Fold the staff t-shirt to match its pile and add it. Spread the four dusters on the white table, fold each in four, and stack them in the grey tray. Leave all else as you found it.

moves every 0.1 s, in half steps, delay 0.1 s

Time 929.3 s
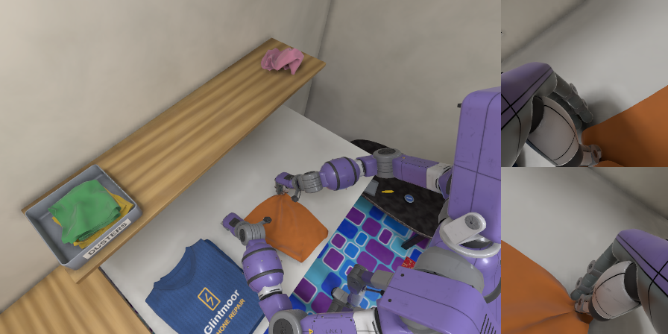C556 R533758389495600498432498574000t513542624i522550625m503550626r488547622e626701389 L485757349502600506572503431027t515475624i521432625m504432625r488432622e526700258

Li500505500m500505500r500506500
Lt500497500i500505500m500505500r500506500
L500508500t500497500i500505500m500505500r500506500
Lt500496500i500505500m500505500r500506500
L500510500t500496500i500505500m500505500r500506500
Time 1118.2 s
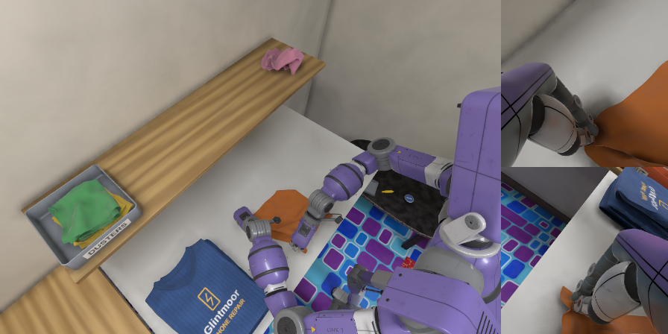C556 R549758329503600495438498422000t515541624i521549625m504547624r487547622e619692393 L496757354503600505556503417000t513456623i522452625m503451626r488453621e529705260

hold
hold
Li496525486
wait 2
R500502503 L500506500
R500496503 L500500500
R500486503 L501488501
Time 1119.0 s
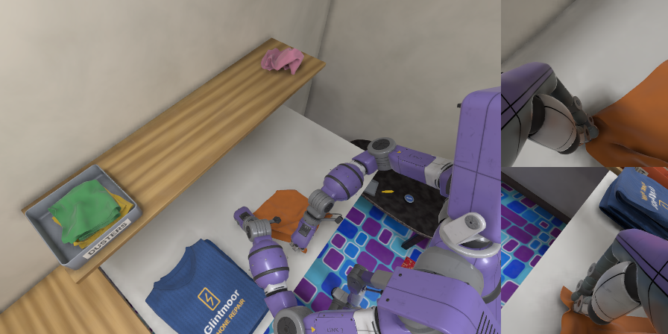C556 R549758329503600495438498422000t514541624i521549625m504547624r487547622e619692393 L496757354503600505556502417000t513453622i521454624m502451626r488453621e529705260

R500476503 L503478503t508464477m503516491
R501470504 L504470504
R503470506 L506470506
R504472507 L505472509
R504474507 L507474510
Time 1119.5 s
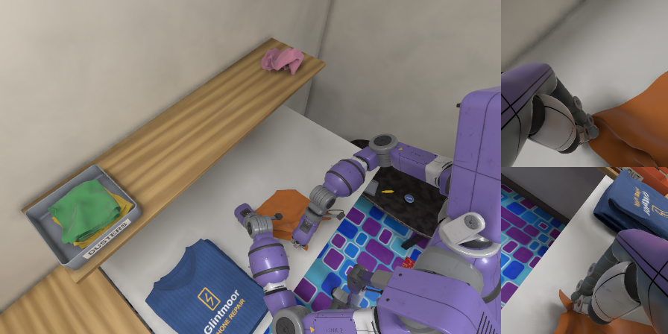C556 R550751330503600495438498422000t514541624i521549625m504547624r487547622e620690395 L497751355503600505556502417000t513453622i522454624m503450627r488453621e528703260

R503482506 L506482506
R501492501 L503492503
hold
hold
hold
hold
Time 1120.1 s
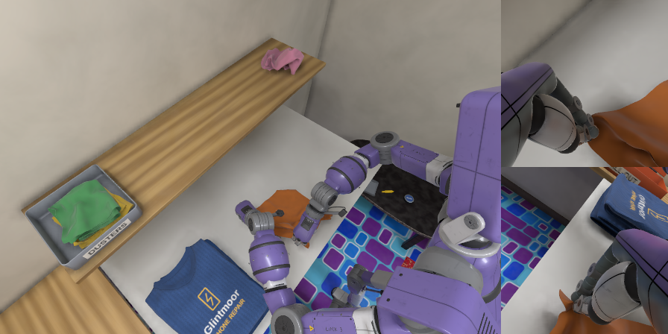C556 R550748331503600495438498422000t514541624i521549625m504547624r487547622e621688396 L498748356503600505556502417000t513453622i522454624m503450627r488453621e527703261

R508476509 L511474514501504501500
R515450519501500501500 L522448529501508501500
R519434526503502503500 L527434537501508501500
R521438525501502501500 L527440537501508501500
R519438526501502501500e525460526 L527438537503510500500
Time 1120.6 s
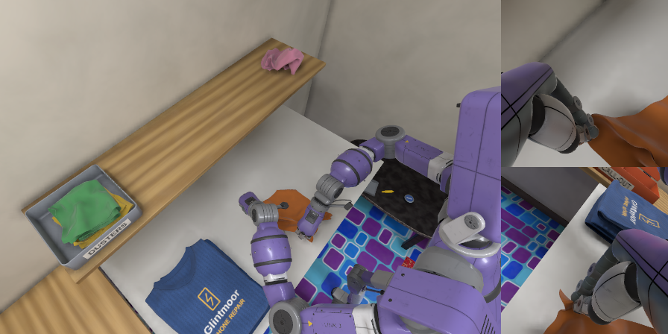C556 R553738334501600496437498422000t514541624i521549625m504547624r487547622e624684400 L502738362503600506552504415000t513453622i522454624m503450627r488453621e526701264

R521440527501502501500e526458525 L527438537503510500500
R522438529501502501500 L529438539501510501500
R523440527501502501500 L530440540501510501500
R523442527501502501500 L530440540501510501500
R523442530501502501500 L530440540503510500500
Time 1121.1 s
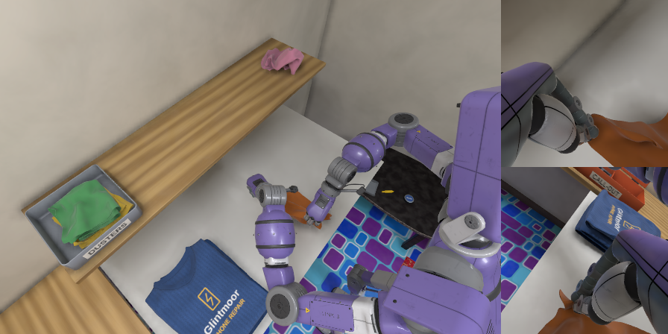C556 R559722342499600498436498424000t514541624i521549625m504547624r487547622e631674406 L509722372502600507545506411000t513453622i522454624m503450627r488453621e524696273

R523444530 L530444540503510500500
R523444530501502501500 L531444542501508501500
R525446532 L533446540501508501500
R526444533503502500500 L534442542503508500500e499468545
R527446532 L533446543503508500500
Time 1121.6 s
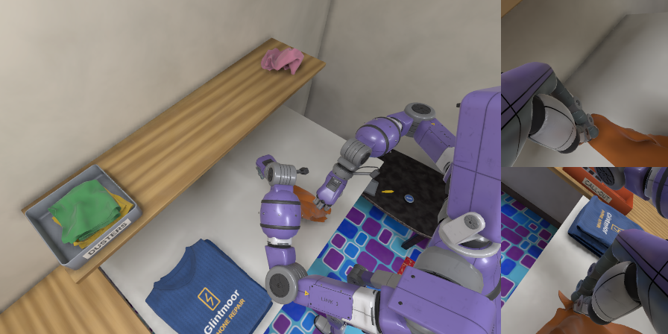C556 R565708350498600499434498425000t514541624i521549625m504547624r487547622e641666410 L517708383502600509538508408000t513453622i522454624m503450627r488453621e524690285

R526448533503500500500 L533446543501508501500
R527446535501502501500 L534446545501508501500
R529446536501502501500e545466504 L536446546501508501500
R530448538503502500500 L537448545503508500500
R530448538 L538448546503508500500
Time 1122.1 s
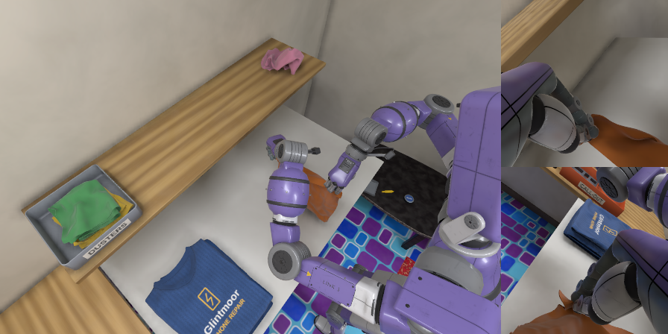C556 R572694358497600501433499425000t514541623i521549625m504547624r487547622e651658411 L526694394502599510531509405000t513452622i522454624m503450627r488453621e526682298

R530450538501502501500 L536450546503506500500
R530452538501502501500 L536452546501506501500
R525460532 L530460538501506501500
R518474522 L522472526
R508486512 L511484514503502500500
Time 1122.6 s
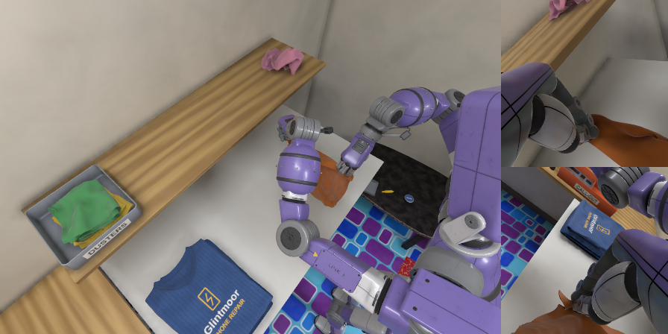C556 R579682367496600502433499426000t514541623i521549625m504547624r487547622e662653410 L535682405502599511525510404000t513452622i522454624m503450627r488453621e531672310

hold
hold
R500500500
hold
hold
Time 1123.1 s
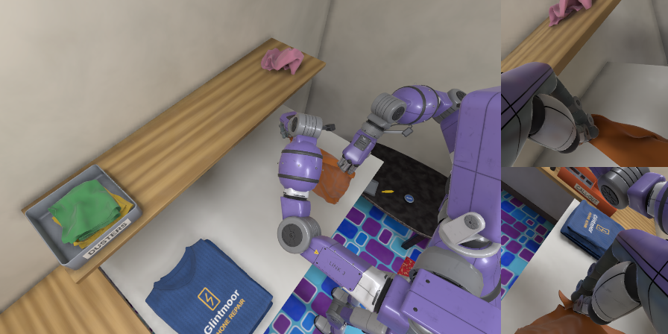C556 R580681368496600502433499426000t514541623i521549625m504547624r487547622e663652410 L536681406502599512525511404000t513452622i522454624m503450627r488453621e532671311

hold
hold
hold
R503500497 L499500501
R506500494 L497500503
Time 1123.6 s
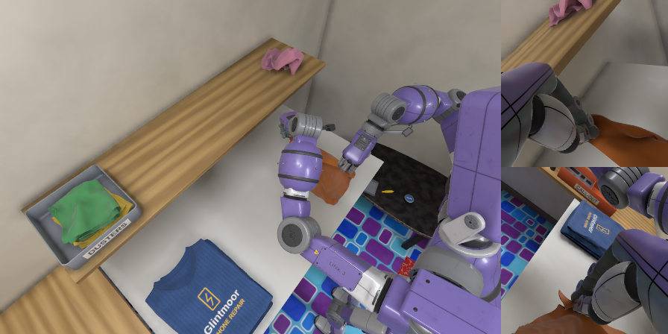C556 R580681368496600502433499426000t514541623i521549625m504547624r487547622e663652410 L536681406502599512525511404000t513452622i522454624m503450627r488453621e532671311

R506500494501500501500
R506500494 L497500503
R506500494
R506500494 L497500503
R504500496
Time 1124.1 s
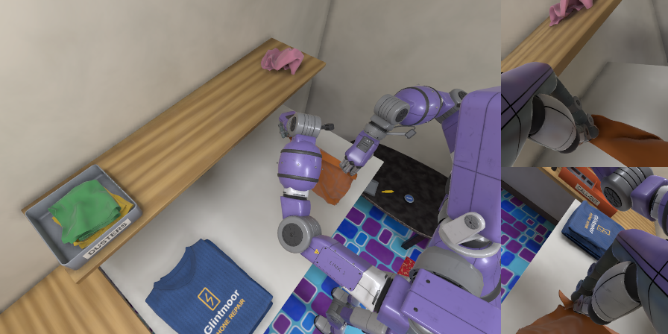C556 R582681367496600503433499426000t514541623i521549625m504547624r487547622e664652410 L535681407502599512525511404000t513452622i522454624m503450627r488453621e532671312

R506500497 L497500503
R507500496 L497500503
R507500493 L497500503
R506500494 L497498503
R506500494 L496500501
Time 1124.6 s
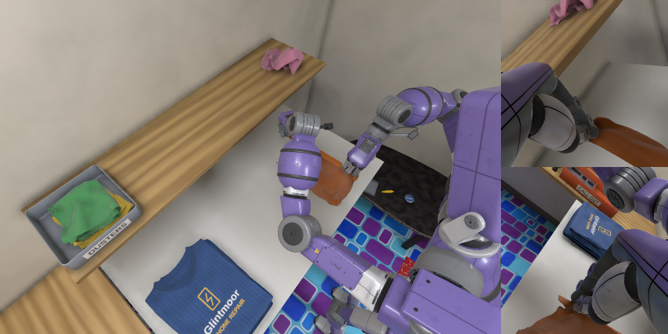C556 R583681366496600503433499426000t514542623i521549625m504547624r487547622e665652410 L535681407502599512525511404000t513452622i522454624m503449627r488453621e532670312

R499500501 L501500499
hold
hold
hold
hold
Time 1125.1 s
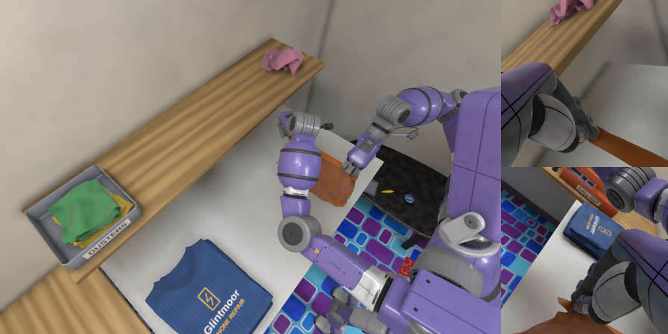C556 R583681366496600503433499426000t514542623i521549625m504547624r487547622e665652410 L535681407502599512525511404000t513451622i521454624m503448628r488453621e532670312

hold
hold
hold
hold
hold
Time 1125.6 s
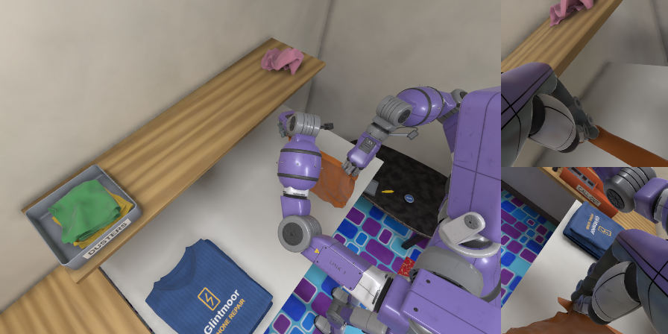C556 R583681366496600503433499426000t514542623i521549625m504547624r487547622e665652410 L535681407502599512525511404000t513451622i521455624m503448628r488453621e532670312

hold
hold
hold
hold
hold
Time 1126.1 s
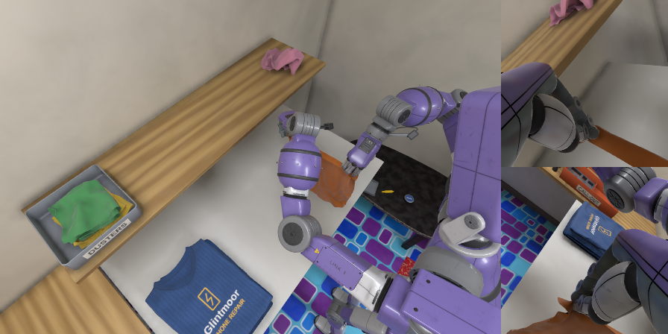C556 R583681366496600503433499426000t514542623i521549625m504547624r487547622e665652410 L535681407502599512525511404000t513451622i521455624m503448628r488453621e532670312

Li497521488
hold
Lt508466478
hold
L499500501
hold
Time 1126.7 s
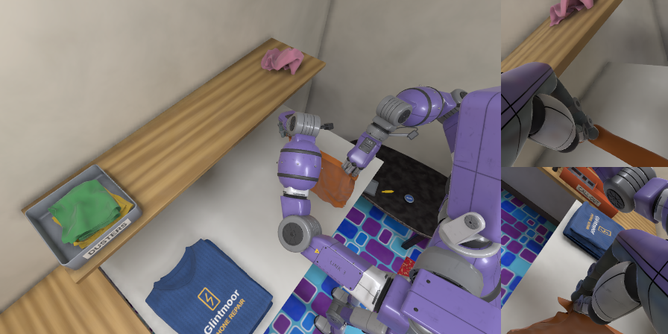C556 R583681366496600503433499426000t514542623i521549625m504547624r487547622e665652410 L535681407502599512525511404000t512450621i521456624m503447628r488453621e532670312

R501500499 Li497521487
hold
hold
Li497520488
hold
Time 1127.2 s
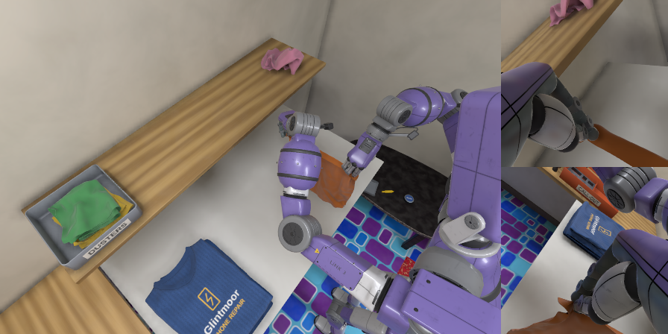C556 R583681366496600503433499426000t514542623i521549625m504547624r487547622e665652410 L535681407503599512525511404000t512450621i521457623m503446629r488453621e532670312

hold
hold
hold
hold
hold
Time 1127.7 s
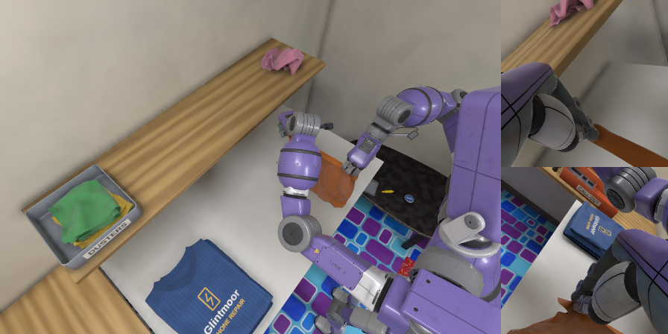C556 R583681366496600503433499426000t514542623i521549625m504547624r487547622e665652410 L535681407502599512525511404000t512449621i521457623m503445629r488453621e532670312

hold
hold
hold
hold
hold
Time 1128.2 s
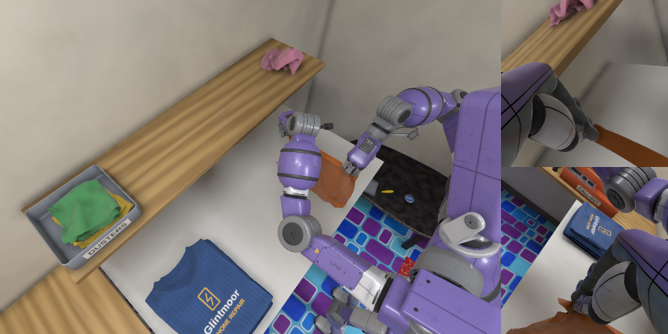C556 R583681366496600503433499426000t514542623i521549625m504547624r487547622e665652410 L535681407502599512525511404000t512449621i521458623m503445629r488453621e532670312

hold
hold
hold
Lm503522487
hold
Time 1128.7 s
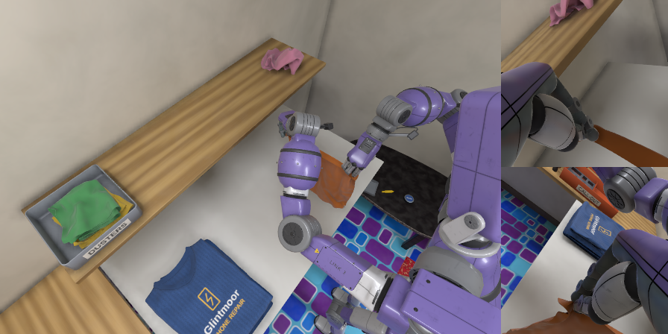C556 R583681366496600503433499426000t514542623i521549625m504547624r487547622e665652410 L535681407502599512525511404000t512448621i521458622m503445629r488453621e532670312

hold
hold
hold
hold
hold
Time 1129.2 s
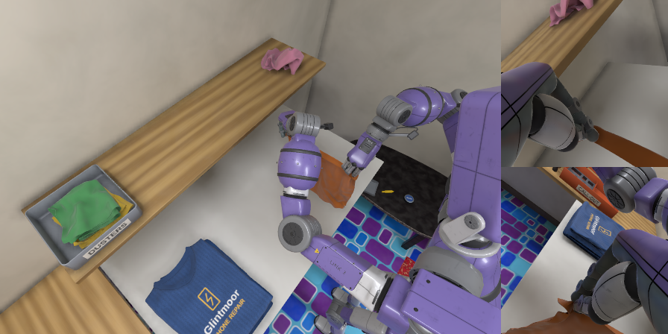C556 R583681366496600503433499426000t514542623i521549625m504547624r487547622e665652410 L535681407502599512525511404000t511448621i520459622m502445629r488453621e532670312

hold
hold
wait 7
R500510506 L498510504
R500522511 L500524508497500500500
R498536516501502499500 L501538510
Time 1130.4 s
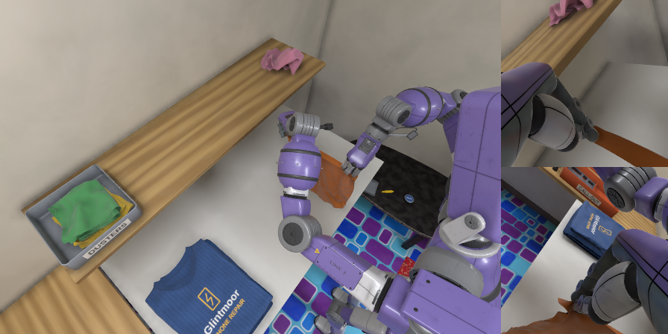C556 R583682367496600503433500426000t514542623i521549625m504547624r487547622e666653410 L535682408502599512525511404000t511448620i520459622m502445629r488453621e532671312

R495546513 L501546510
R493550504 L497550503
R492546494500502497500 L492546494500496500500
R483544483 L483544483500494500500
R478542474500500497500 L477542473500492500500
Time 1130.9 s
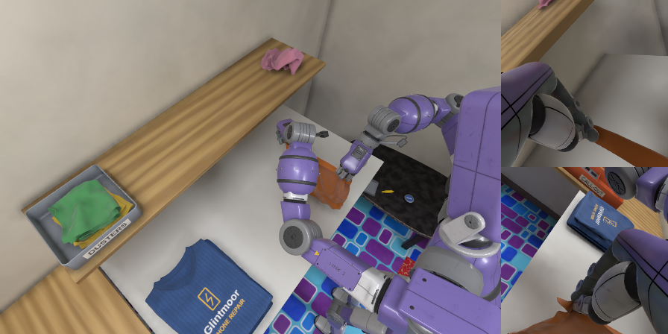C556 R581693368497600504432501427000t514542623i521549625m504547624r487547622e666657410 L534693408502599511526510404000t511448620i520459622m502445629r488453621e534676311

R474542470 L474542470500492500500
R474540470501500499500 L474538470500494500500
R477540470501500499500 L475538471500494500500
R475538471501500499500e459512500 L475538471500492500500
R475536471501500499500 L475538471500492500500
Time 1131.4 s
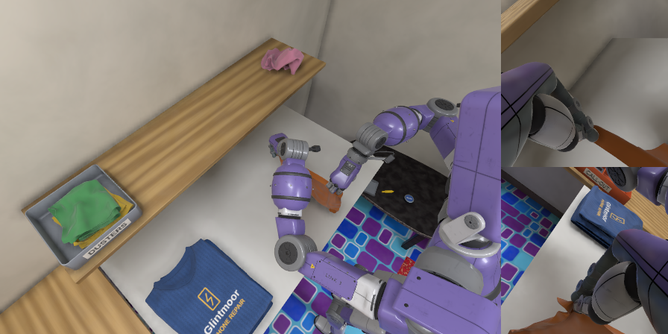C556 R575704360499600504432503427000t514542623i521549625m504547624r487547622e656662410 L527704400502599511532510406000t511448620i520459622m502445629r488453621e531684303

R475536471501500499500 L475536471500494500500
R477538470500500497500 L475538471500494500500
R474536470500500497500 L474536470500494500500
R473534468 L473536468500492500500
R473534468501502499500 L473534468500492500500
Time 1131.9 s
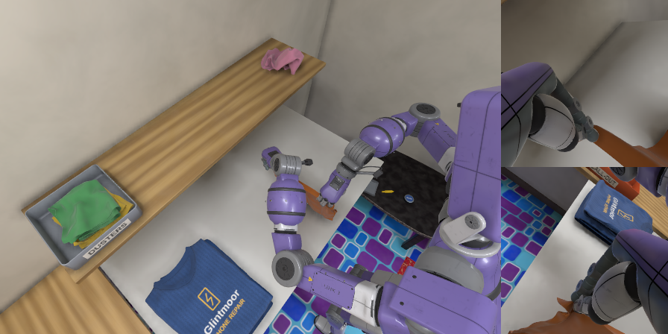C556 R568714353502600505432505427000t514542623i521549625m504547624r487547622e645666410 L521713393501599511538510408000t511448620i520459622m502445629r488453621e529690294

R475534468501502499500 L474534470500494500500
R475536468501500499500 L474534470500494500500e491514467
R474534470501500499500 L474536470500492500500e492512466
R474534470500500497500 L474534470500492500500
R474534470 L474534470500492500500
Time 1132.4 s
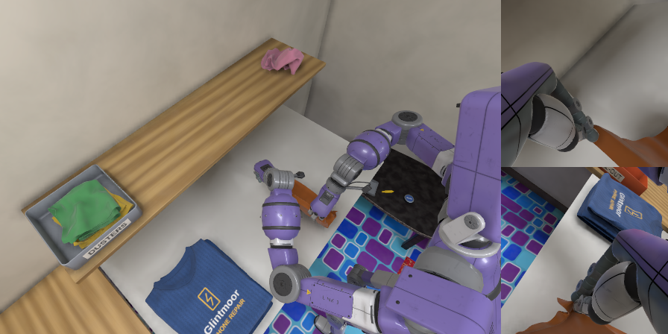C556 R561723345504600506432507427000t514542623i521549625m504547624r487547622e634672407 L514722385500599511544510411000t511448620i520459622m502445629r488453621e527695285

R475536468501500499500 L473536468500492500500
R474534470501500499500 L474534470500492500500
R473534468501500499500e458516479 L472532471501494501500
R473536468500500497500 L473536468501494501500
R473534468 L471534467499492501500
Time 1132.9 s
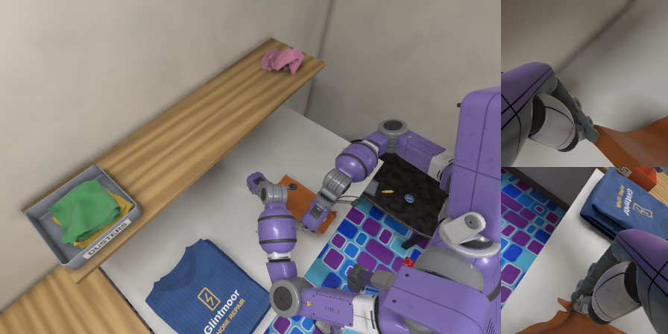C556 R555732337506600507432509427000t514542623i521549625m504547625r487547622e623678402 L507731377499599511550510414000t511448620i520459622m502445629r488453621e527699277

R474532467501502499500 L473534468500492500500
R474532470501502499500 L474532470500492500500
R473534468500500497500 L473534468500492500500
R473534468500500497500 L471532470500492500500
R474534467501500499500 L473534468500492500500
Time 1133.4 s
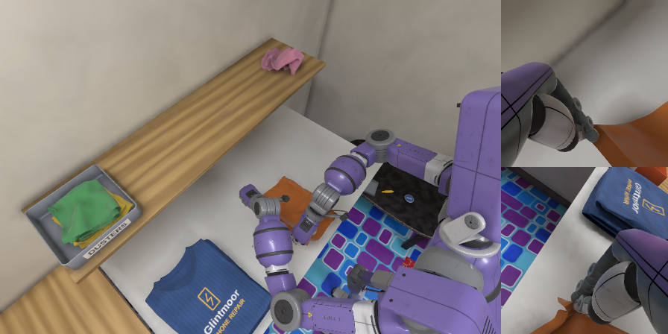C556 R547740329508599508432511427000t514542623i521549625m504547625r487547622e614683395 L500740369499599511556510417000t511448620i520459622m502445629r488453621e527701270

R474532467501500499500 L473532468500492500500
R473532468 L473532468500494500500
R471532467501500499500 L473534468500494500500
R473532468 L473532468500494500500
R474532470 L474530470501494501500
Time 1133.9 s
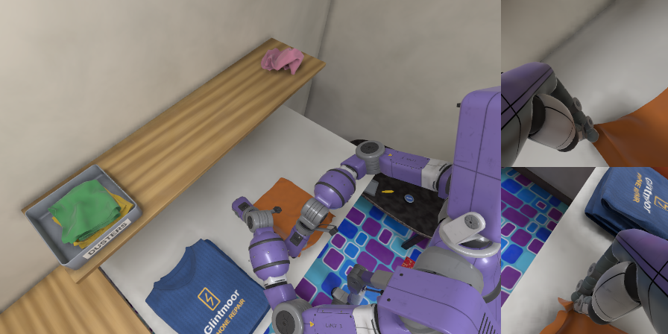C556 R540749320510599509433513427000t514542623i521549625m504547625r487547622e605688386 L493748360499599511560510421000t511448620i520459622m502445629r488453621e528703264

R478526474499500499500 L478526474
R485518481 L485520481499496501500
R493510490500502500500 L490508490
R497504497e493496498
Le496494498
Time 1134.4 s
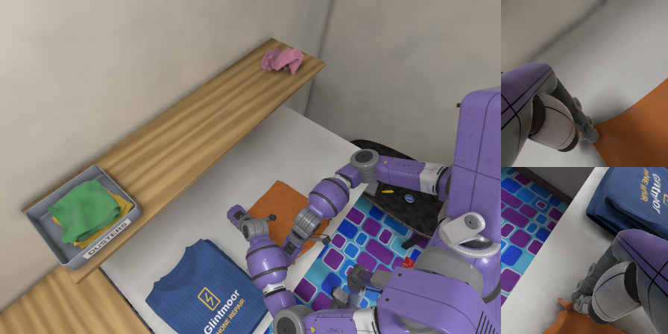C556 R536754315511599509432514428000t514542623i521549625m504547625r487547622e600691379 L489753355497599511563510423000t511448620i520459622m502445629r488453621e529704260

hold
L499500501
hold
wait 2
Rt506535480i497477488m501492495r500502500
Rt503516492i499493496m501503498r500508500
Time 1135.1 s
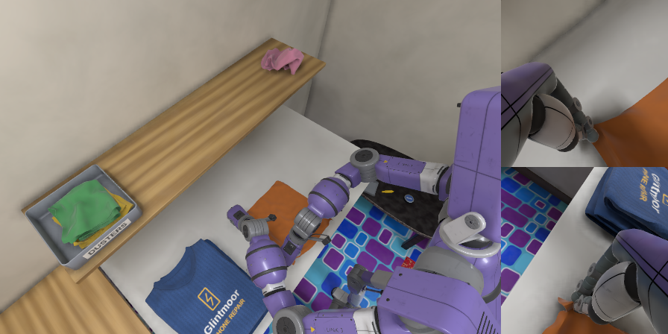C556 R536754315511599509432514428000t514542623i521549625m504547625r487547622e600690379 L489753355497599510563510423000t511448620i520459622m502445629r488453621e529704260

Rt501492500i500512501m500515501r499518500
Rt501483501i500518501m501518502r499519500
Rt502480502i499521500m502518501r500513500
Rt500487501i500512499m501510500r501507500
Rt500496500i500503499m501504499
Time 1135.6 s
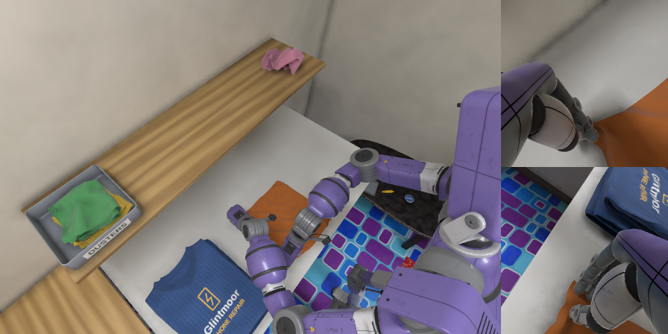C556 R536754315511599509432514428022t515529624i521566626m503565626r487566622e600690379 L488753355497599511563510423000t511448620i520459622m502445629r488453621e528704260

hold
R500500500499500501500m500499500
R500500500496500504500
R500500500493500507500
R500502500491500508500
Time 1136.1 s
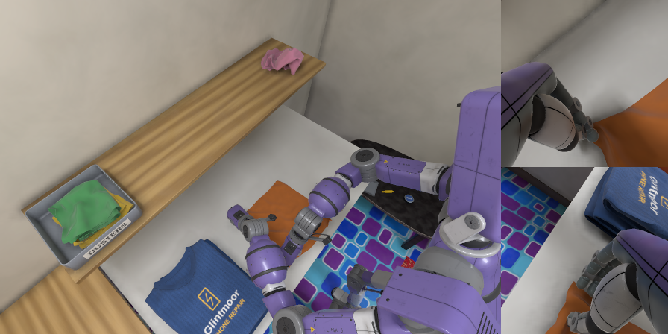C556 R536754315509599507432511427029t515525624i521569625m504569625r488569622e600691380 L488753355497599511563510423000t511448620i520459622m502445629r488453621e529704260

R499502496491500508500
R496504493491500508500
R493504490491500508500
R490506490491500508500
R490504487491500508500
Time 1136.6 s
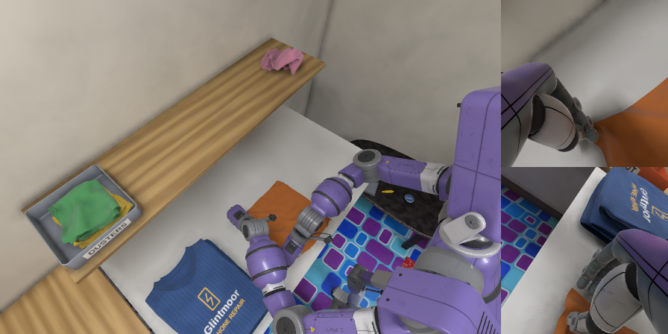C556 R535755313502600499432500427029t515525624i521569625m504569625r488569622e604694381 L489753355497599511563510423000t511448620i520459622m502445629r488453621e529704260

R489504483491500508500
R486502483494500506500
R485500481497500503500
R486494483
R492484486
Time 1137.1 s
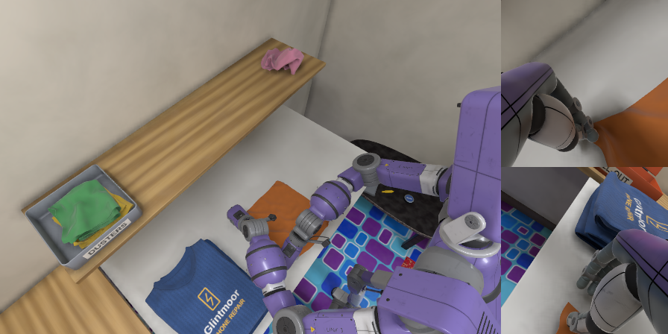C556 R531755309497600494432493427029t515525624i521569625m504569625r488569622e604696378 L488753355497599510563510423000t511448620i520459622m502445629r488453621e529704260

R497470497
R506456506
R519454523500504500500
R537462545500510497500
R548472562502516496500
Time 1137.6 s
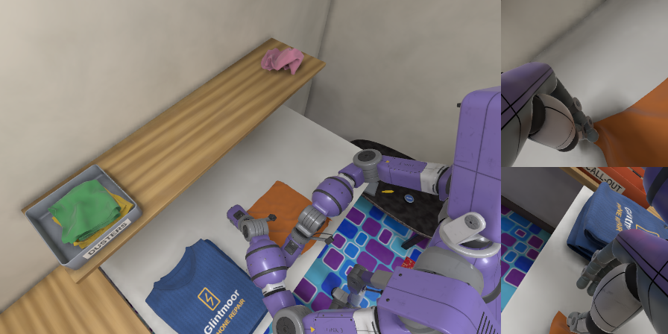C556 R533746311497600494430493428029t515525624i521569625m504569625r488569622e604693381 L488753355497599511563510423000t511448620i520459622m502445629r488453621e529704260

R549474566502518496500
R545480565502518496500e557484551
R541488563502520496500e555486544
R537494562500524497500e559492535
R534496565499528499500
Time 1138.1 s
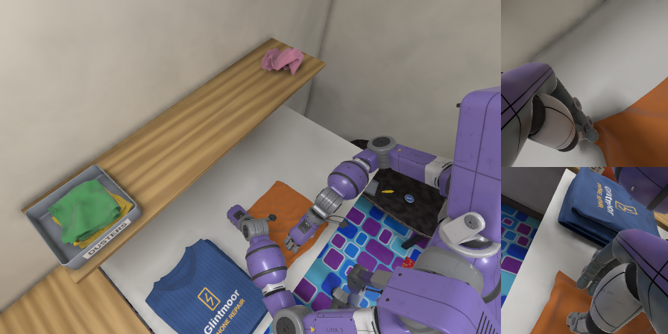C556 R545741327499600495419496441029t515525624i521569625m504569625r488569622e618690394 L488753355497599511563510423000t511448620i520459622m502445629r488453621e528704260

R528498567499530499500
R524498571499532499500
R518498571499530499500
R514498570500530500500
R510500571500532500500
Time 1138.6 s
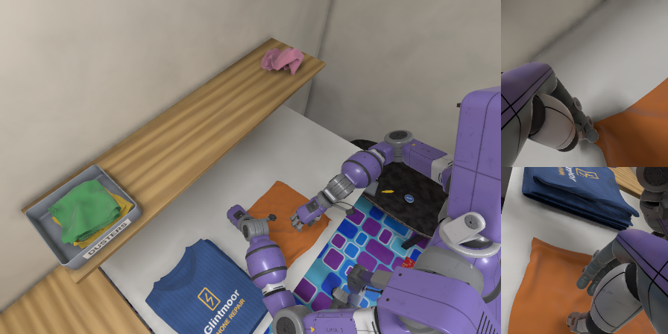C556 R551740345498600494406496465029t515525624i521569625m504569625r488569622e635690400 L489753355497599511563510423000t511448620i520459622m502445629r488453621e528704260

R505498572500532500500
R500500569499532499500
R496500565500532500500
R493500562500532500500
R489500558501530499500e506496503
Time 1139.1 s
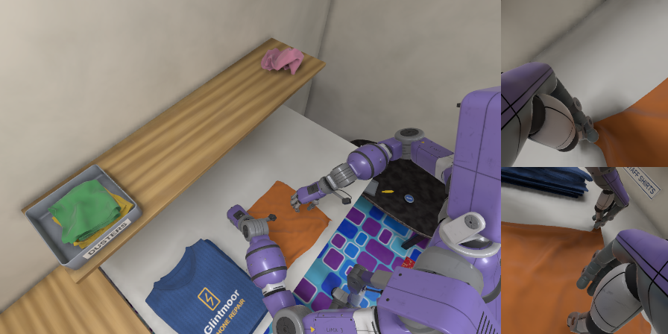C556 R552740363496600494400496493029t515525624i521569625m504569625r488569622e644689402 L488753355497599511563510423000t511448620i520459622m502445629r488453621e528704260

R480502557500532500500e496496501
R475504557500532500500
R472508560500532500500
R467508564501532499500
R464510561500530500500
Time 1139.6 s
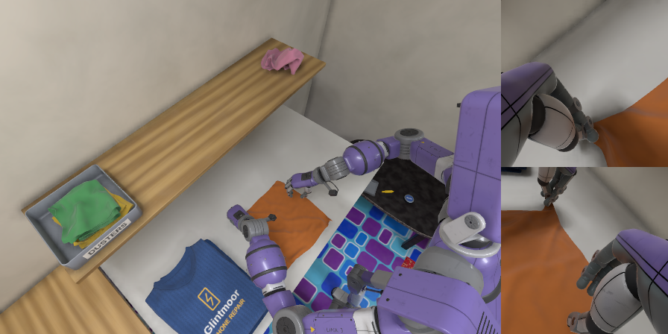C556 R546741378496600495402497522029t515525624i521569625m504569625r488569622e643689402 L488753355497599510563510423000t511448620i520459622m502445629r488453621e528704260

R460512563501532501500
R463514557501532501500
R463516551503532500500
R466516546501532499500
R469518535500530500500e465508486
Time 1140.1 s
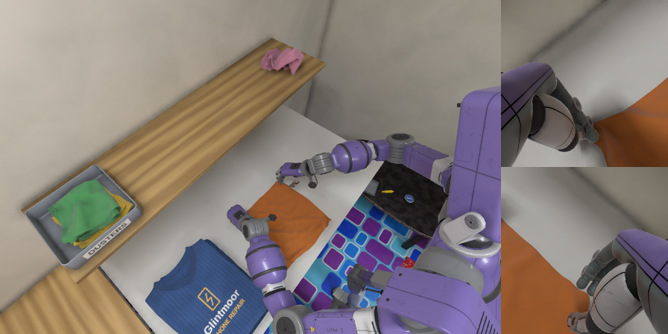C556 R536745393495600497413497548029t515525624i521569625m504569625r488569622e636692399 L489753355497599510563510423000t511448620i520459622m502445629r488453621e528704260

R474522528500524500500
R477528519500516500500
R483530514
R490526510500504500500
R494516506
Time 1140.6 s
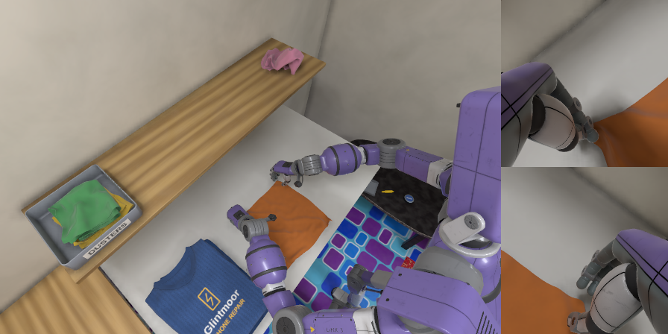C556 R531751399495600497421498561029t515525624i521569625m504569625r488569622e628694395 L488753355497599510563510423000t511448620i520459622m502445629r488453621e528704260

R499508501500502500500
hold
hold
hold
R499506501
R500512503
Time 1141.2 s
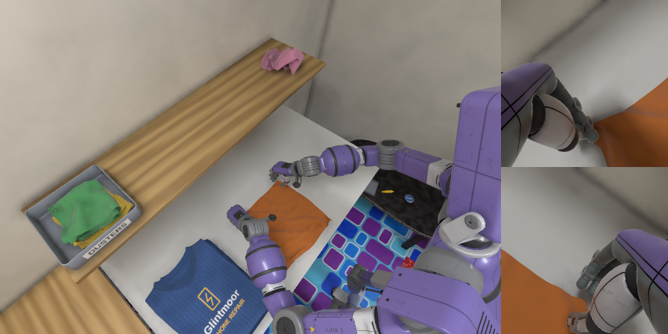C556 R530753400495600497422498562029t515525624i521569625m504569625r488569622e627695394 L488753355497599511563510423000t511448620i520459622m502445629r488453621e528704260

R500516503
R501514501
hold
R500504500
hold
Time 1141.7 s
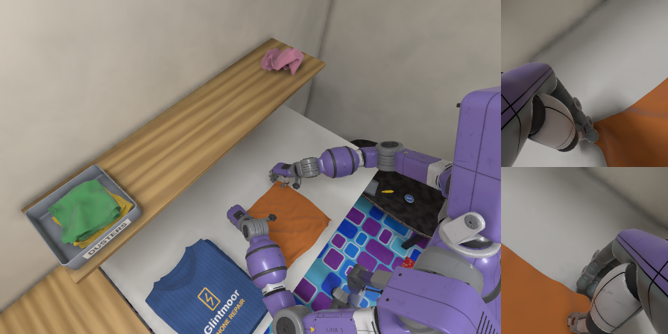C556 R530756400495600497422498562029t515525624i521569625m504569625r488569622e627696394 L489753355497599511563510423000t511448620i520459622m502445629r488453621e528704260

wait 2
R500502500 Li498517490
R500506500
R500508500
R500508500
R500508500
R500508500r500498500
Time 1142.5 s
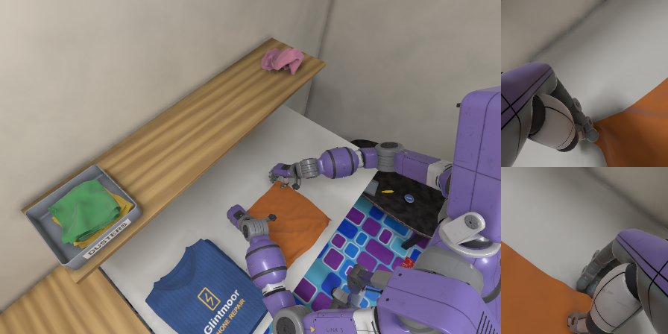C556 R530757400495600497422498562029t515525624i521569625m504569625r488569622e626697393 L488753355497599511563510423000t511448620i520458622m502445629r488453621e528704260

R500508500t500507499i500497500m500498500r500495500
R500510500t501513498i500494499m500497499
Rt501515497i500492499m500496499
Rt501509498i500495499m500496499r500497500
Rt500501500m500497500r500496500
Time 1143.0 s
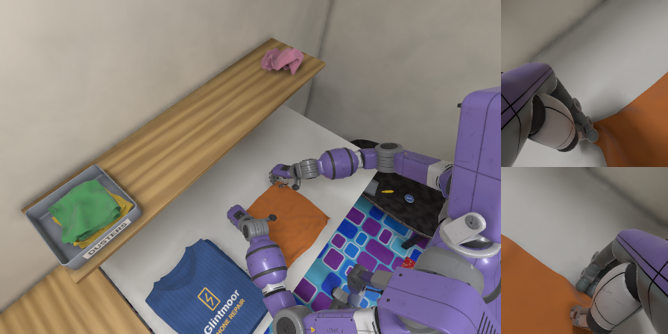C556 R530758400495600497422498562015t516535622i521563624m504566624r488565622e626697393 L489753355497599511563510423000t511448620i520459622m502445629r488453621e528704260

Rt500496501i500501500
Rt499495502i500502501m500499501
Rt499495502r500499500
Rt499495502r500499500
Rr500498500
Rt500499500i500498499m500498500
R504508499t501512496i499491497m500494499
